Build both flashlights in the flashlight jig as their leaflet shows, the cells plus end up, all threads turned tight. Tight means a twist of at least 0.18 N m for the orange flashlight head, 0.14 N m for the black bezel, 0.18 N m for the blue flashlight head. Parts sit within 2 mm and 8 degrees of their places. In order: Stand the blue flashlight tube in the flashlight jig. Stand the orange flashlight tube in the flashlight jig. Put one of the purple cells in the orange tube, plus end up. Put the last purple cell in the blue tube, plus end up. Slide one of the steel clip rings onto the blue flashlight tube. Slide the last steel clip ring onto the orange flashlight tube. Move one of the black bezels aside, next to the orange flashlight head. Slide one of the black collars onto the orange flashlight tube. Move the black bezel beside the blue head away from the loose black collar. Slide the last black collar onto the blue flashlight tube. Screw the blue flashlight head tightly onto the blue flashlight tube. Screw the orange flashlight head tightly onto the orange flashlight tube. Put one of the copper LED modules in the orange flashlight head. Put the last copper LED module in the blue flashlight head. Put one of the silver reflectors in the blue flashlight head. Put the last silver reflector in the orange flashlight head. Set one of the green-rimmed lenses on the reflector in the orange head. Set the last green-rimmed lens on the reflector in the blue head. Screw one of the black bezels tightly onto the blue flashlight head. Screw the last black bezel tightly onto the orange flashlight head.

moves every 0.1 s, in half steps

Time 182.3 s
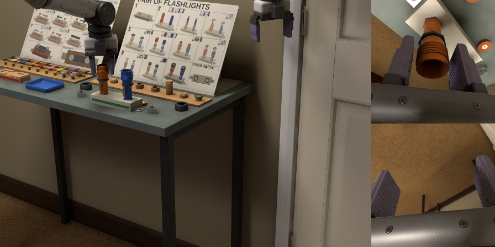C521 R563604694503600501594497534094e589541618 L436630696500600500599500515045e394546636

L498500501501398502500
L498500501501396502500
L502500499500400500500e538522469
L499500498500432500500
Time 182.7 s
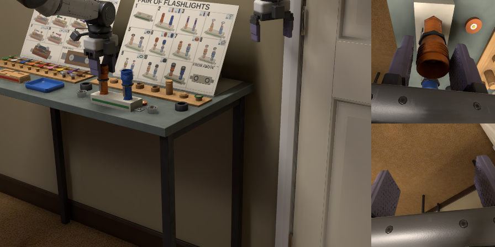C521 R563604694503600501594497534094e589541618 L436630696500600500563500578045e402552629

hold
L500500500500496500500
hold
L501500502500500500460
L501500502501500502460
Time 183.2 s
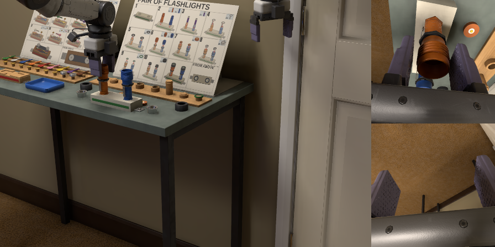C521 R563604694503600501594497534094e589541618 L436630696500600500558500581045e404552628

L501500502500500500460
hold
L500500500500500500461
L500500500
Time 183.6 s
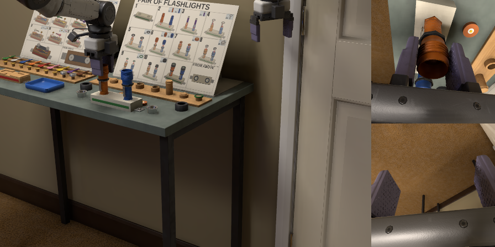C521 R563604694503600501594497534094e589541618 L436630696500600500558500581035e404552628

L500500500500504500500
L500500500500536500500
L500500500500576500500
L500500500500598500500
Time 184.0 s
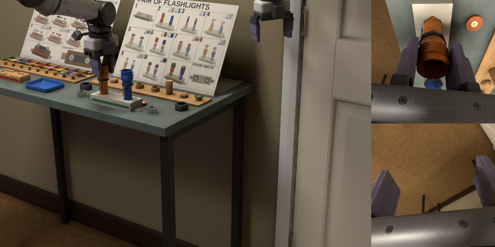C521 R563604694503600501594497534094e589541618 L436630696500600500579500562035e401551630

L500500500500602500500
L500500500500602500500
L500500500500602500500e464474540
L500500500500604500500
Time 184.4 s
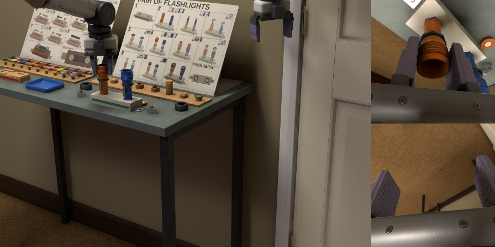C521 R563604694503600501594497534094e589541618 L436630696500600501599500490035e393545638

L500500500500604500500
L500500500500602500500
L500500500500602500500
L500500500500604500500
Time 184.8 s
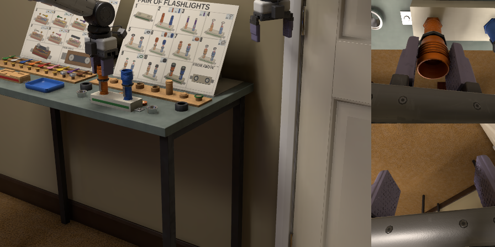C521 R563604694503600501594497534094e589541618 L436630696501600500564499423035e387541646

L500500500500604500500
L501500502500602500500
L501500502500602500500
L500500500500604500500e488476543
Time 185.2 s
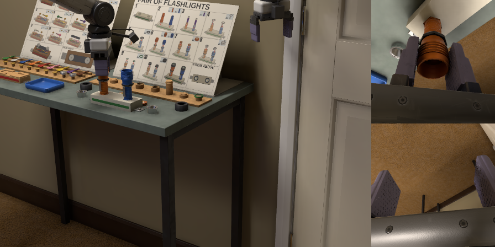C521 R563604694503600501594497534094e589541618 L436630696501600499491499400035e384536654

L500500500500604500500
L500500500500604500500
L500500500500602500500
L500500500500602500500
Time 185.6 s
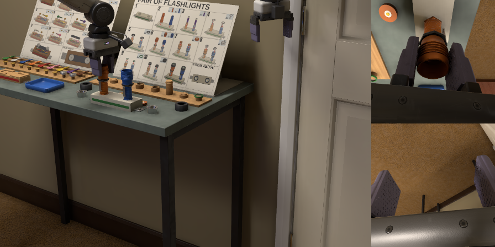C521 R563604694503600501594497534094e589541618 L436630696500600499424499436035e383532663

L501500502500604500500
L501500502500604500500
L500500500500602500500
L500500500499602498500e505474555
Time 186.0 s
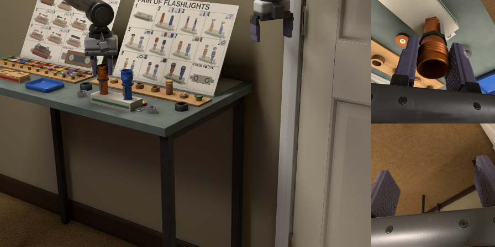C521 R563604694503600501594497534094e589541618 L436630696499600499400499507035e382527673

L500500500500604500500
L501500502500604500500
L501500502500602500500
L501500502500602500500
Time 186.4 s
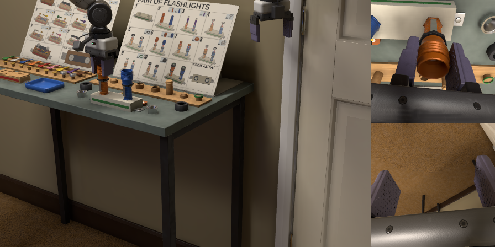C521 R563604694503600501594497534094e589541618 L436630696499600499435500576035e385521686

L500500500500600500500
L500500500500568500500
L500500500500526500500
L500500500500504500500
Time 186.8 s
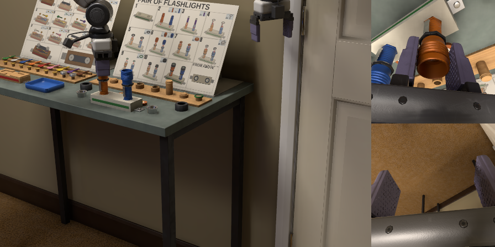C521 R563604694503600501594497534094e589541618 L436630696499600500479500598035e389517694

hold
L500500500500500500510
hold
hold
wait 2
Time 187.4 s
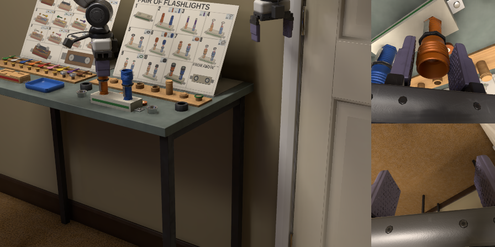C521 R563604694503600501594497534094e589541618 L436630696499600500479500598045e389517694

hold
L500500500500496500500
L500500500500464500500
L500500500500422500500
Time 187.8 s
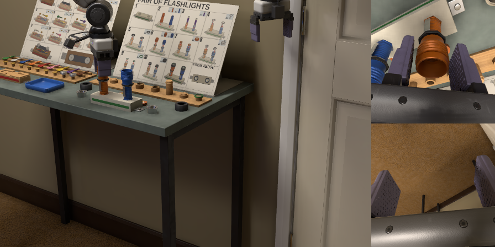C521 R563604694503600501594497534094e589541618 L436630696499600500461500592045e388518693

L499500498500400500500
L500500500500396500500
L500500500500394500500
L500502500501394502500
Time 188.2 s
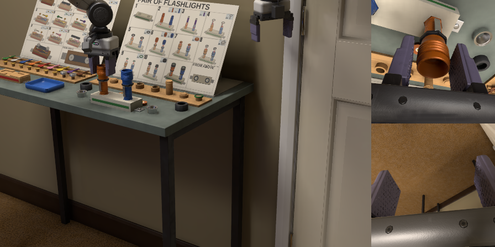C521 R563604694503600501594497534094e589541618 L436630696500600499407500536045e383524680

L500502500501396502500
L500500500500396500500
L500500500500394500500
L500500500500394500500
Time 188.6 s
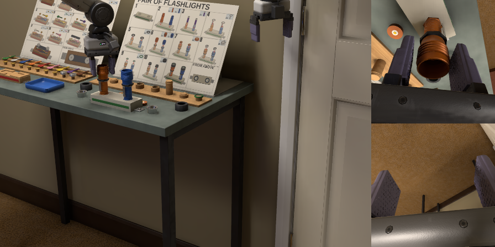C521 R563604694503600501594497534094e589541618 L436630696500600498409499459045e382529668

L500500500503396501500
L500500500503396501500
L502500499500394500500
L500500500500394500500
